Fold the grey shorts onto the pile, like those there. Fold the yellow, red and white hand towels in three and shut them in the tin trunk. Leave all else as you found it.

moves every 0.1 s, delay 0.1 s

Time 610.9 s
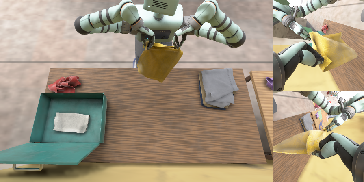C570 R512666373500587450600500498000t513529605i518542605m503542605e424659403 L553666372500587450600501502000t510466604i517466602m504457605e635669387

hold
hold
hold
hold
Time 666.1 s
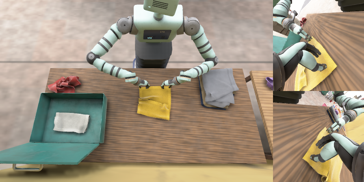C570 R510775356500599487600501508035t513516605i518563605m504563605e422719389 L556775355499599486600500497035t513485604i517437605m504437605e639745398

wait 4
R500499500
hold
hold
R500501501 L500501502
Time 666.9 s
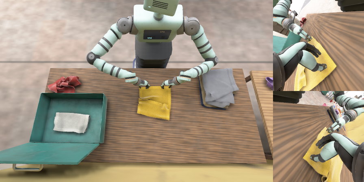C570 R510775355499599487600502507035t513516605i518563605m504563605e423719389 L556774355499599486600500497035t513485604i517437605m504437605e639745398

R500503502 L500504502500500499500
R499504502499500500500 L500505502
R499504501 L501505502
R499504501 L501505503
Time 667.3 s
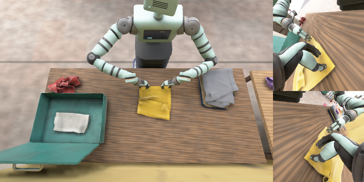C570 R510777356499599486600502507035t513516605i518563605m504563605e422720389 L556777356500599486600499497035t513485604i517437605m504437605e638746399

R500504501500500499500 L501504503
R500502501 L501502502
hold
hold
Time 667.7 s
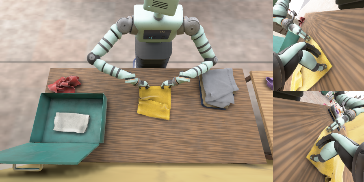C570 R509778356500599486600501507035t513516605i518563605m504563605e422721390 L557779356500599486600499497035t513485604i517437605m504437605e639747400

hold
R500500501 L500499501
R500501501 L500500501
R500501501 L500501501
R500501501
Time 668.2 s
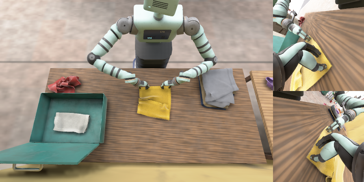C570 R509779356500599486600501507035t513516605i518563605m504563605e422721390 L557779356500599486600499497035t513485604i517437605m504437605e638747400

R500501501 L500500500
hold
R500501500 L500500500
L500501500
Ri501501500
hold
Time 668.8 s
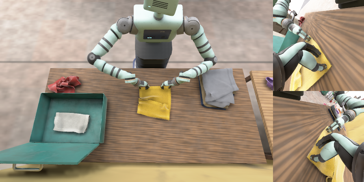C570 R510779356501599486600500507035t513515605i518563605m504563605e423722390 L557779356500599486600500497035t513485604i518437605m504437605e638747400

hold
Rt500505500i500496500m500495500 Lt500495500i500504500m500505500
R501501501 L499500501
R502501501t500505500m500495500 L498501500m500505500
Rt500505500i500495500m500495500 L498501500t500496500i500504500m500505500
R501501500t500505500m500495500 Lt500496500i500504500m500505500
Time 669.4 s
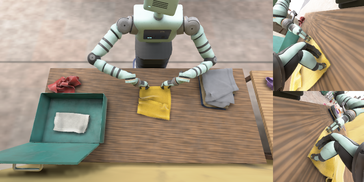C570 R510779356501599486600500507026t513520605i518560605m504557605e423722389 L556779356500599486600500497027t512481604i518440605m504442605e638748400

R501501500t500505500i500496500m500495500 L499500501t500496500m500505500
R501502501t500505500i500495500m500495500 L498501500t500496500i500504500m500505500
R502502501t500505500i500495500m500495500 L498501500t500496500i500504500m500505500
Rt500505500i500495500m500495500 Lt500496500i500504501m500506500
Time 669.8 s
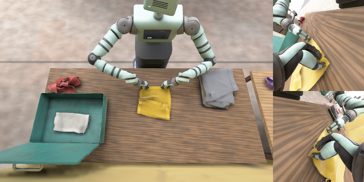C570 R511779356501599486600500507016t512525605i517556605m504551605e423722389 L555779356500599486600500497019t512477605i517444605m504447606e637748399

R501502500t501505500i500495500m500495500 L499501501t501495500i500504500m500506499
R501502500t501506500i500494500m500495500 L498501500t501495500i500505500m500506499
R501502500t500506500i500494500m500494500 L498502500t501495500i500506500m500506500
R501502500t500506500i500493500m500494500 Lt500495500i500505500m500505500
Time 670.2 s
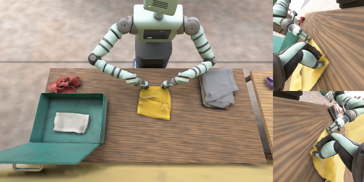C570 R512779356501599486600500507007t512529605i518552606m503546606e424722389 L554779356500599486600500497009t512472605i517448606m504453605e637748399

Rt500507499i500493499m500494499 L499501500t500495500i500506500m500505500
R500502500t501509499i500492499m500493499 Lt500494499i500506499m500506499
Rt501511497i500493498m500495498 Lt500493499i500502499m500507499
Rt503524490i499484494m501491495 Lm500505499
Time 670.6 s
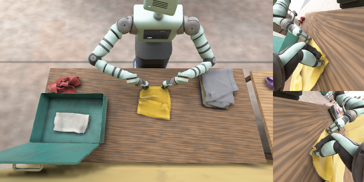C570 R512779356501599486600500508003t512531606i518548607m503544607e424722388 L554779356500599486600500497005t512471605i517451606m503457607e636748399

R499502501t505536481i498476488m502486492 Lt502485495i500511496m501506497
Rt506539478i498474486m502484491 Lt504472487i499520492m501510493
Lt506464479i498526487m501514491
Rm503484491 Lt505465480i498521489
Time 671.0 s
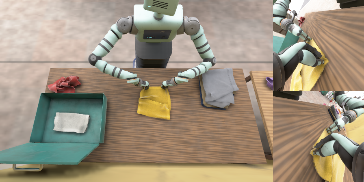C570 R513779356501599486600500508001t511532605i518547606m502545607e424722388 L554779356500599486600500497000t512468605i518456605m503456606e636748399

Lm501514492
hold
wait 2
R498498500500501501500 L501496501
R498493500 L501492500
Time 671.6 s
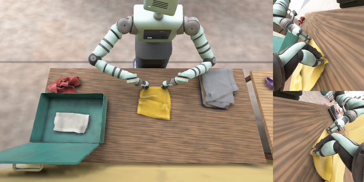C570 R512779356500599486600501507001t512532606i518547606m503545607e424722388 L554779356500599486600500497000t512468604i518456605m504456606e637748398

R498488500500502500500i498475487 L502487499500499500500
R498484500500503500500 L502482499500498500500
R498482500 L502481499
R498482500500502500500 L502481499500499500500
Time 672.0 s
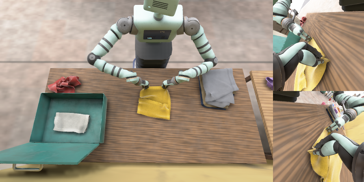C570 R512773355500599486600501504001t512532606i518546606m503545607e423718388 L554773355500599486600500498000t512467604i518456605m504456606e638744396

R499482499 L502482498499499500500
R499482498499501501500 L501482497
R499482497498500501500 L501482497499500499500
R499482497 L501482497498500499500
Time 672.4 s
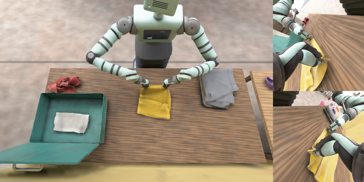C570 R512766354499599484600501503001t512532606i518546606m503545607e423714387 L554765354500599485600500499000t512467604i518456605m504456606e638739393

R499483497499500500500 L501483497
R499484497 L501484497
R499487498499500500500 L501487498499500500500
R499490498 L501490499
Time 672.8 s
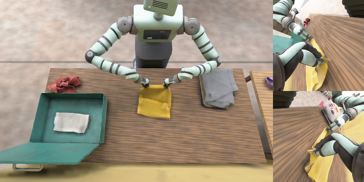C570 R512760352500599483600501503001t512532606i518546606m503545607e423710387 L554759352500599483600500499000t512467604i518456605m504456606e638735391

L501494500
hold
hold
hold
R500489501499501501500 L501490501499499500500e499498498
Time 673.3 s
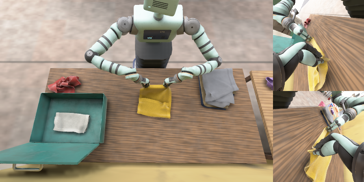C570 R512758352500599483600501503001t512532606i518546606m503545607e423710387 L554758352500599483600500499000t512467604i518456605m504456606e639735390

R500479501498501500500 L501480501498499500500e500492495
R500471502497501500500 L501471501497499500500e501485492
R500466502497502500500 L501466501497499500500e501480491
R500463502497502500500 L501463501497499500500e500478491
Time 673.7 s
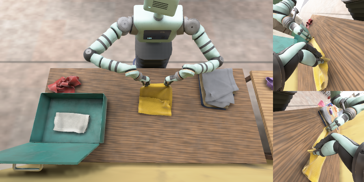C570 R512749352500598480600501501001t512532606i518546606m503545607e422706387 L554749352500598480600500500000t512467604i518456605m504456606e639731388

R500463501497502500500 L500463501497499500500
R501463501497502500500 L500464501497499500500
R501463502497501500500 L501464502496499500500
R500463503497501499500 L500463503496500500500
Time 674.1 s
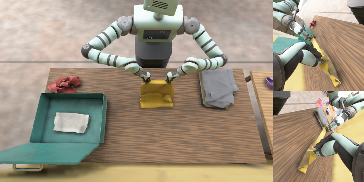C570 R512732352499597475600501499001t512532606i518546606m503545607e422694388 L554732352500597475600500502000t512467604i518456605m504456606e640718384

R500464504497501499500 L500463503497500500500
R500465506496501500500 L500464506497500500500
R500464508496500500500 L500465509496500499500
R500464511496500500500 L500465511496500499500e499477497
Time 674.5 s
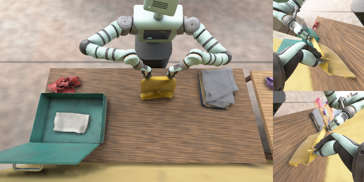C570 R512716354499595470600500498001t511532606i518546606m503545607e422686389 L554716354500595470600500501000t512466604i518456605m504456606e640706382

R500465514496500500500 L500465513496500500500e498479498
R500466515497500500500 L501465515496500500500e500478500
R500466515497500500500 L500466515496500500500
R500466515497500500500 L500466515497500500500
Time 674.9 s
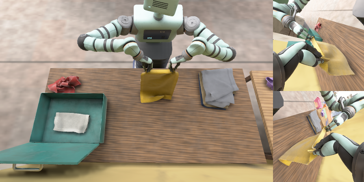C570 R512701360499593465600500498001t511532606i518546606m503545607e422678392 L554702360500593464600500501000t512466604i518456605m504456606e639696382

R500466514497500500500 L500466515497500500500
R500466515497500500500 L500467515
R500467516498500500500 L500467515498500500500
R500468516498500500500 L500467516498500500500
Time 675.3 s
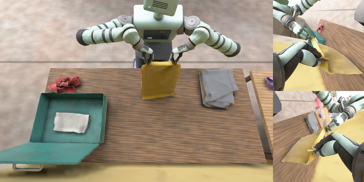C570 R513687366499592461600500498001t512532606i518546606m503545607e423670395 L554687366500592461600500501000t512466604i518456605m504456606e638684384

R500468517498500500500 L500468517498500500500
R500470517498500500500 L500470517498500500500
R500473516 L500473516
R500478513499500500500 L500478513499500500500
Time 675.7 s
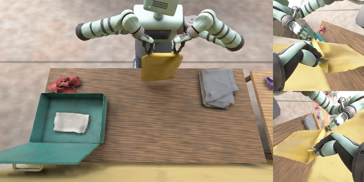C570 R513674373499591458600500498001t512532606i518546606m503545607e424664398 L554674373500591458600500501000t512466604i518456605m504456606e637674386

R500484509499500500500 L500484509e495492500
R500491505 L500491505
R500496502
hold
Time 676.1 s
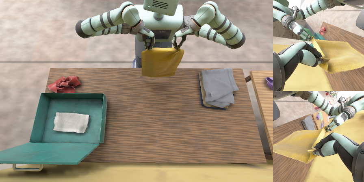C570 R513670375499591458600500498001t512532606i518546606m503545607e425662399 L554670375500591458600500501000t512466604i518456605m504456606e636671387

hold
L500499502499499500500
hold
R500499502
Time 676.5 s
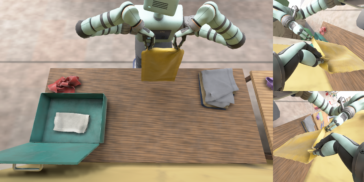C570 R513670375499591458600500498001t512532606i518546606m503545607e425661399 L554670375501590457600500502000t512466604i518456605m504456606e636671387

hold
hold
hold
hold
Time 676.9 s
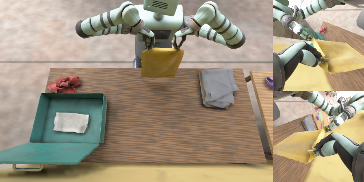C570 R513670375499591458600500498001t512532606i518546606m503545607e425661399 L554670375501590457600500502000t512466604i518456605m504456606e636671387

hold
hold
hold
hold
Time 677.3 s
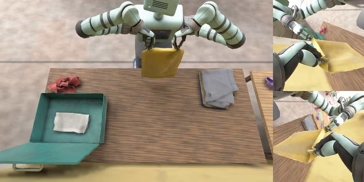C570 R513670375499591458600500498001t512532606i518546606m503545607e425661399 L554670375501590457600500502000t512466604i518456605m504456606e636671387

hold
hold
hold
hold
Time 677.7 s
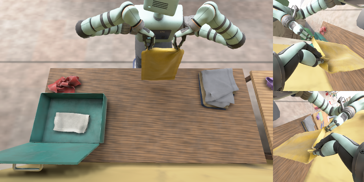C570 R513670375499591458600500498001t512532606i518546606m503545607e425661399 L554670375501590457600500502000t512466604i518456605m504456606e636671387

hold
hold
hold
hold
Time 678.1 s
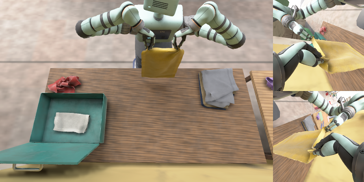C570 R513670375499591458600500498001t512532606i518546606m503545607e425661399 L554670375501590457600500502000t512466604i518456605m504456606e636671387

hold
hold
hold
hold
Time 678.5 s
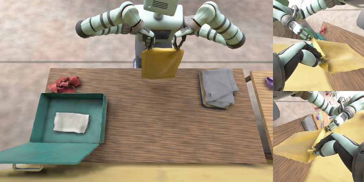C570 R513670375499591458600500498001t512532606i518546606m503545607e425661399 L554670375501590457600500502000t512466604i518456605m504456606e636671387

hold
hold
hold
hold
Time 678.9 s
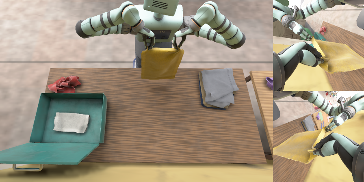C570 R513670375499591458600500498001t512532606i518546606m503545607e425661399 L554670375501590457600500502000t512466604i518456605m504456606e636671387

hold
hold
hold
hold
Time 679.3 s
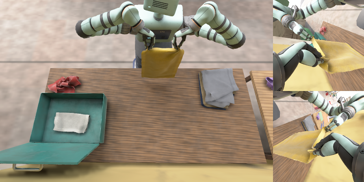C570 R513670375499591458600500498001t512532606i518546606m503545607e425661399 L554670375501590457600500502000t512466604i518456605m504456606e636671387

hold
hold
hold
hold
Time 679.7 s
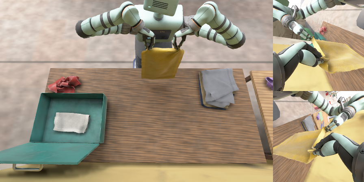C570 R513670375499591458600500498001t512532606i518546606m503545607e425661399 L554670375501590457600500502000t512466604i518456605m504456606e636671387

hold
R499505501 L500504501
R499512501 L501511501500501500500
R499517499 L501517500
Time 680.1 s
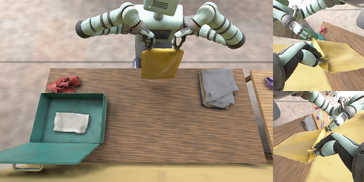C570 R513673375499591458600500498001t512532606i518546606m503545607e424663399 L554673375500590457600500501000t512466604i518456605m504456606e637673387

R499520498 L501520498
R499521496e494509500 L501521496
R500521495 L500521496
R500521494 L500521494501500500500
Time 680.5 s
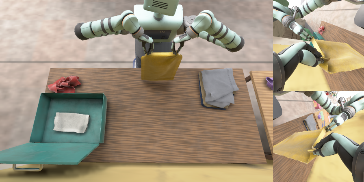C570 R512683373499591458600500498001t512532606i518546606m503545607e422667399 L554683373500590457600500501000t512466604i518456605m504456606e639679386

R499521491 L500521491
R499519489 L500519489500500500500
R500518488 L500517488
R500516486 L501516487
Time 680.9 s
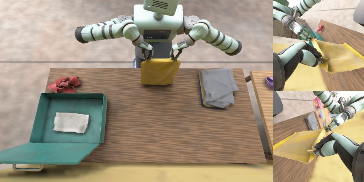C570 R512692368499591458600500498001t512532606i518546606m503545607e421672397 L554692368500591458600501501000t512466604i518456605m504456606e640687384

R500514485 L501515485e498521494
R500514483 L500514483e498520494
R500514482 L500514482e497518495
R500513482 L500513482
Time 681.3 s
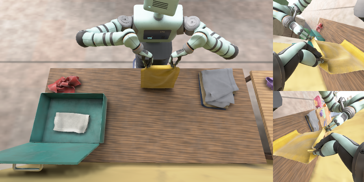C570 R512699360499591458600500498001t512532606i518546606m503545607e421677394 L554699360500591458600501501000t512466604i518456605m504456606e639695382

R500513482 L500513482
R500513483 L501514483
R500514483 L501514483
R500514483 L500514483
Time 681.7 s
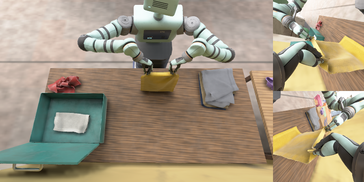C570 R512706352499591458600500498001t512532606i518546606m503545607e422682390 L554706351500591458600501500000t512466604i518456605m504456606e638702381

R500514483 L500514484
R499515484 L500514484
R499515484 L500515484
R500514484 L500515484
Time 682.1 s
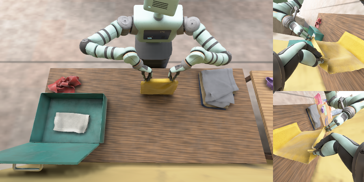C570 R512713344499591458600500498001t512532606i518546606m503545607e423687388 L554713343500591458600501500000t512466604i518456605m504456606e636708380

R500514484 L501515484
R500515484 L501514484
R500515484 L500514484
R500513483 L500514483e491517497
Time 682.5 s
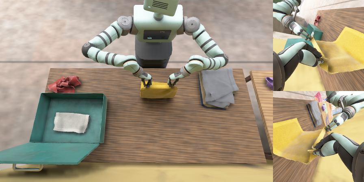C570 R512720337499591458600500498001t512532606i518546606m503545607e425691386 L554719337500591458600500500000t512466604i518456605m504456606e635713380

R500513483 L500513483
R500513483 L500512483
R500512482 L500513483
R500511482 L500512482
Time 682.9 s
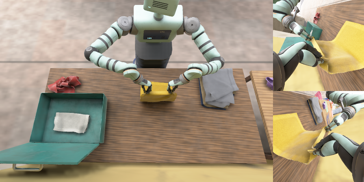C570 R512727327499591458600500498001t512532606i518546606m503545607e428697382 L554727327500591458600500500000t512466604i518456605m504456606e631720378

R499511482 L501511482
R500511481 L501511481
R500511481 L500510481
R500511481 L500511481
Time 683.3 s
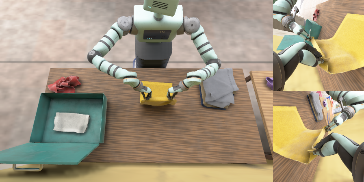C570 R512732320499591458600500498001t512532606i518546606m503545607e431701380 L554732319500591458600500500000t512466604i518456605m504456606e628722377

R500511481 L500511481
R500511482 L500511482
R500511482500500500500 L500511482500500500500
R500511482 L501511482
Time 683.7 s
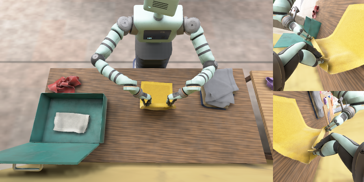C570 R512738310500591458600500498001t512532606i518546606m503545607e437706376 L553738310500591459600501500000t512466604i518456605m504456606e622725375

R500512482501500500500e515506493 L500511482500499500500
R500512482 L500512482501499500500
R500511482 L500512482501500500500
R500511483500500500500 L500511484
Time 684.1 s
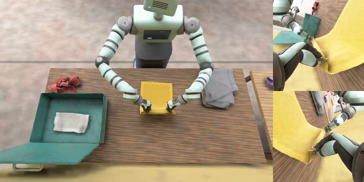C570 R512744301500592460600500498001t512532606i518546606m503545607e443709373 L553745301500592461600501500000t512466604i518456605m504456606e616726373

R500510485501500500500 L500510485500500500500
R500508489 L500507488
R500505493 L500505493
R500501497 L501502497
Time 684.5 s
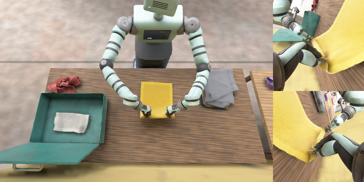C570 R512749295500592461600499498001t512532606i518546606m503545607e449711371 L553749295499592461600501500000t512466604i518456605m504456606e611726371

hold
hold
L500498502
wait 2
R500502503501501500500 L501501501502500500500
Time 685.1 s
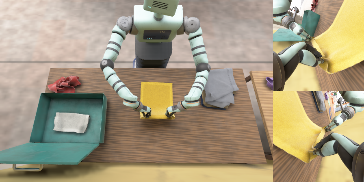C570 R512749295500592461600500498001t512532606i518546606m503545607e449711371 L553749295499592461600501500000t512466604i518456605m504456606e611726371

R501506504503502500500 L502505501503501499500
R502510506504502499500 L502509502504502498500
R502512507504502499500 L502511503504503499500
R502511508505502499500 L502511504504503499500
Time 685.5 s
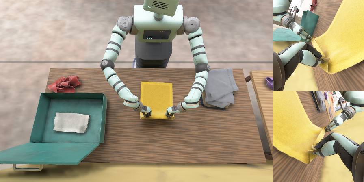C570 R513753296500594465600499496001t511532606i518546606m503545607e449713371 L554753295500594465600499498000t512466604i518456605m504456606e609726371

R502510509505501499500 L502510506505502499500
R501510511505501500500 L502509508505501499500
R500509512505501500500 L501508510505500499500
R500508513505500500500 L501508512505500500500
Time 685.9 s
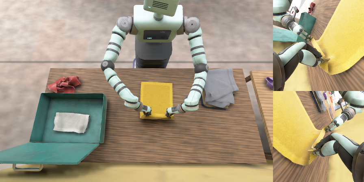C570 R513758300500596472600498494001t511532606i518546606m503545607e449716372 L555758297500596472600498495000t512466604i518457605m504456606e608727371

R500508514505500500500 L501508514505500500500
R501508514504500500500 L501508515505500500500
R501507514505500500500 L501507516504500500500
R501507514505500500500 L501507516505500500500
